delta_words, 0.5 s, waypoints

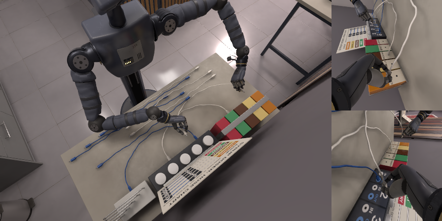R 87 966 269, 43 62 -66, 83 1 56, 3, tips 16 34 124, 16 60 126, 7 45 62, -11 43 56, -22 42 51. L 453 964 546, 50 68 -54, 73 0 68, 3, tips 15 -35 124, 15 -61 126, 6 -44 66, -10 -42 59, -22 -40 54. Base. Camera 1937, -2 92 38, 100 2 0

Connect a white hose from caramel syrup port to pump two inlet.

R right 16 down 32 near 15 ccw 4 close 3t500505498i501494498m500500503r500499501l501499502 L right 8 down 33 near 23 tipnear 3 cw 6 tipright 3 close 3t500493498i501508498m500500499r500500500l500499499 B500500500
